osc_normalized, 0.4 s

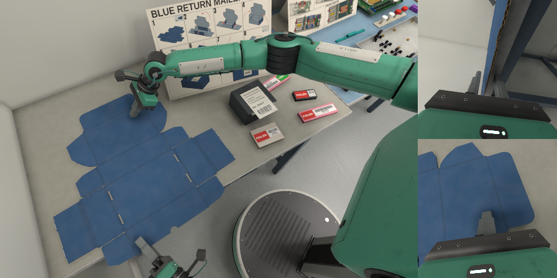R 809 66 18, 27 52 -81, 89 -45 0, 0. L 502 361 1, 99 -12 0, 0 0 -100, 30. Base. Camera 346 280 690, 25 -38 -89, -82 -58 2

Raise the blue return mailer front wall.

[0.003, 0.003, 0.001, 0.000, 0.000, 0.000, 1.00, 0.006, -0.002, 0.001, -0.002, 0.001, 0.014, 0.60, 0.000, 0.000, 0.000]
